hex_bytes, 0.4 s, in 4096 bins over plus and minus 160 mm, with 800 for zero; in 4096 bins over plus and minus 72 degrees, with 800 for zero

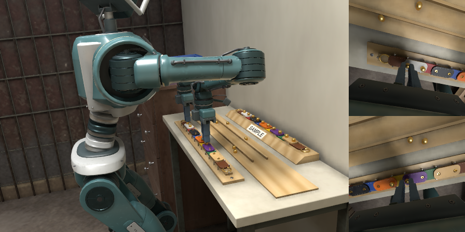R 81 429 1078, 0 100 -1, 23 -1 -97, 12. L 22 430 1338, 1 100 -1, 24 -1 -97, 9. Base. Camera 1283, -3 29 96, 100 9 0

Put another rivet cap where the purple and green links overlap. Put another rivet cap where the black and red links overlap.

AD38F77C2800800800CCCAEE5617B1800800800CCC800800800
